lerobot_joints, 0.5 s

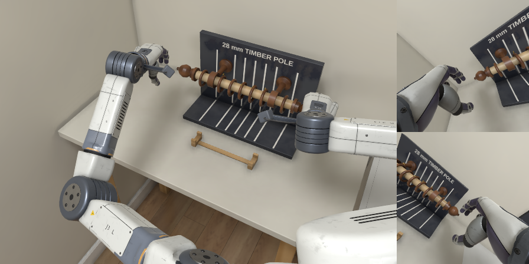R joints 117 -1 -101 94 54 -83 100, 571 131 238, 42 1 -91, 91 1 42, 60, tips 15 9 124, 23 84 126, 6 85 126, -10 40 66, -22 39 59. L joints 48 67 -12 82 62 -62 4, 632 577 238, 42 5 -91, -90 -12 -43, 60, tips 15 -10 124, 23 -84 125, 6 -84 125, -10 -40 66, -22 -39 59. Torso joints 636. Base. Camera -138 130 866, 65 28 -71, 38 -93 -2
{"right_j1.pos": 117.1, "right_j2.pos": -0.8, "right_j3.pos": -100.9, "right_j4.pos": 94.4, "right_j5.pos": 54.1, "right_j6.pos": -83.5, "right_j7.pos": 100.4, "right_grip.pos": 63, "right_thumb_x.pos": 14.9, "right_thumb_y.pos": 9.2, "right_thumb_z.pos": 124.4, "right_index_x.pos": 23.4, "right_index_y.pos": 84.3, "right_index_z.pos": 125.7, "right_middle_x.pos": 6.0, "right_middle_y.pos": 84.6, "right_middle_z.pos": 125.7, "right_ring_x.pos": -9.7, "right_ring_y.pos": 40.1, "right_ring_z.pos": 65.6, "right_little_x.pos": -21.6, "right_little_y.pos": 39.3, "right_little_z.pos": 59.4, "left_j1.pos": 47.9, "left_j2.pos": 67.1, "left_j3.pos": -12.1, "left_j4.pos": 81.9, "left_j5.pos": 62.0, "left_j6.pos": -61.5, "left_j7.pos": 3.8, "left_grip.pos": 62, "left_thumb_x.pos": 14.8, "left_thumb_y.pos": -9.6, "left_thumb_z.pos": 124.5, "left_index_x.pos": 23.3, "left_index_y.pos": -84.3, "left_index_z.pos": 125.1, "left_middle_x.pos": 6.2, "left_middle_y.pos": -84.0, "left_middle_z.pos": 124.7, "left_ring_x.pos": -10.2, "left_ring_y.pos": -40.3, "left_ring_z.pos": 65.9, "left_little_x.pos": -21.6, "left_little_y.pos": -39.4, "left_little_z.pos": 59.2, "t1.pos": 636.4, "forward.pos": 0.0, "left.pos": 0.0, "turn_left.pos": 0.0}

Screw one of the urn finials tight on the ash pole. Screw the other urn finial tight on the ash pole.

{"done": true}
